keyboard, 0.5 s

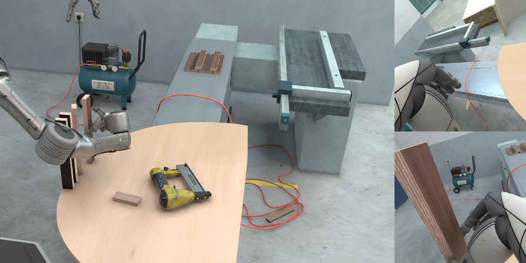R -389 961 1671, -75 64 17, 21 -1 98, 23, tips 14 22 134, 16 74 135, 7 48 68, -11 47 60. L -434 570 1897, 0 100 0, -80 0 -60, 104, tips 9 10 133, 25 -112 135, 6 -113 135, -11 -113 131. Camera 1986, 2 49 87, 100 -4 0

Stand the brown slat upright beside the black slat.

R> z16 thumb -2 -12 0 index -1 16 1 middle 0 0 6 ring 0 -1 6
